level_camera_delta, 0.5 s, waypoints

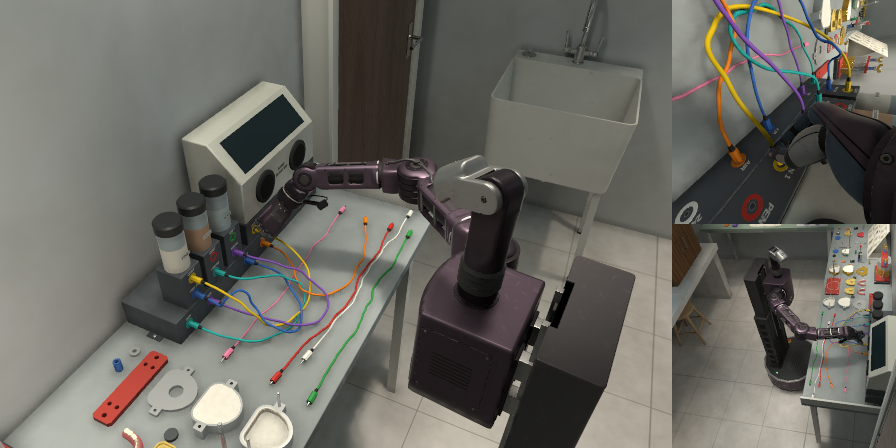R -177 903 1110, -47 76 45, -42 26 -87, 0, tips 16 30 105, 14 42 105, 6 37 53, -8 35 47, -18 35 43. Base. Camera 1012, 0 62 79, 100 0 0

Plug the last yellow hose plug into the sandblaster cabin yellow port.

R488500504500501501500t497509497i501493497m500500503r500500502l501499501 B500500500
